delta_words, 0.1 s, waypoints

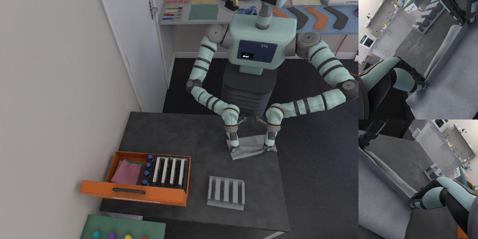R 205 982 514, 0 100 -2, 7 -2 -100, 0, tips 13 33 106, 18 44 106, 3 43 106. L 370 988 513, 0 100 -2, 19 2 98, 0, tips 12 -32 105, 17 -42 105, 6 -40 106. Base. Camera 1010, -6 80 59, 100 8 0

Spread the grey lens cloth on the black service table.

R up 6 away 2 ccw 1t502525489i498484493m501491495 L up 6 away 1 open 1t503476489i499516492m498509495 B500500500
